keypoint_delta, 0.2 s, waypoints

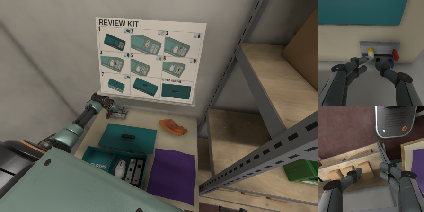R 305 717 -18, 11 98 15, -91 4 41, 39, tips 0 -29 146, 12 27 147, -12 27 147. L -293 706 548, 8 91 40, -98 0 19, 17, tips 0 18 145, 12 -17 147, -12 -17 146. Base. Head 22 50. Camera 1596, 0 77 64, 100 0 0

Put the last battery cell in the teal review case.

R500500500t500500500i500501500m500501500 L488511539490501496500501496i500499500m500500500 B500500500
